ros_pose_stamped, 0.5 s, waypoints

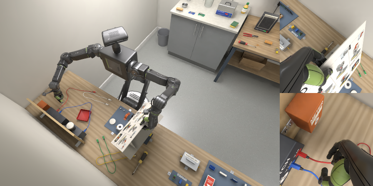R 565 -332 96, 23 51 -83, -1 -85 -53, 14, tips 18 26 106, 17 67 108, 6 43 74, -10 40 66, -21 39 59. L 414 503 404, 22 -66 -72, -49 -71 50, 0, tips 22 -45 121, 23 -58 124, 5 -52 121, -10 -43 56, -22 -42 51. Base. Camera 691 735 1364, -41 -33 -85, -56 83 -5
right_pose: {position: {x: 0.5650, y: -0.3315, z: 0.0960}, orientation: {x: -0.956, y: 0.035, z: -0.111, w: 0.271}}
right_gripper: {position: 0.0140}
right_thumb: {thumb_x: 0.0176, thumb_y: 0.0263, thumb_z: 0.1061}
right_index: {index_x: 0.0172, index_y: 0.0672, index_z: 0.1079}
right_middle: {middle_x: 0.0061, middle_y: 0.0434, middle_z: 0.0738}
right_ring: {ring_x: -0.0099, ring_y: 0.0402, ring_z: 0.0659}
right_little: {little_x: -0.0214, little_y: 0.0388, little_z: 0.0594}
left_pose: {position: {x: 0.4143, y: 0.5028, z: 0.4036}, orientation: {x: 0.904, y: -0.203, z: 0.195, w: 0.322}}
left_gripper: {position: 0.0000}
left_thumb: {thumb_x: 0.0219, thumb_y: -0.0453, thumb_z: 0.1205}
left_index: {index_x: 0.0230, index_y: -0.0585, index_z: 0.1243}
left_middle: {middle_x: 0.0050, middle_y: -0.0515, middle_z: 0.1212}
left_ring: {ring_x: -0.0101, ring_y: -0.0434, ring_z: 0.0562}
left_little: {little_x: -0.0220, little_y: -0.0419, little_z: 0.0511}
base: {forward: 0.0000, left: 0.0000, turn_left: 0.000}

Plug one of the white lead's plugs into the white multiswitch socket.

right_pose: {position: {x: 0.5291, y: -0.2711, z: 0.0991}, orientation: {x: -0.968, y: -0.071, z: -0.174, w: 0.169}}
right_thumb: {thumb_x: 0.0176, thumb_y: 0.0264, thumb_z: 0.1061}
right_index: {index_x: 0.0172, index_y: 0.0669, index_z: 0.1079}
right_middle: {middle_x: 0.0058, middle_y: 0.0437, middle_z: 0.0732}
right_ring: {ring_x: -0.0103, ring_y: 0.0408, ring_z: 0.0645}
right_little: {little_x: -0.0209, little_y: 0.0388, little_z: 0.0586}
left_pose: {position: {x: 0.4141, y: 0.5026, z: 0.4045}, orientation: {x: 0.903, y: -0.202, z: 0.196, w: 0.324}}
left_thumb: {thumb_x: 0.0207, thumb_y: -0.0879, thumb_z: 0.0848}
left_index: {index_x: 0.0187, index_y: -0.0337, index_z: 0.1115}
left_middle: {middle_x: 0.0049, middle_y: -0.0333, middle_z: 0.1092}
left_ring: {ring_x: -0.0101, ring_y: -0.0439, ring_z: 0.0564}
left_little: {little_x: -0.0214, little_y: -0.0411, little_z: 0.0518}
base: {forward: 0.0002, left: 0.0000, turn_left: 0.001}
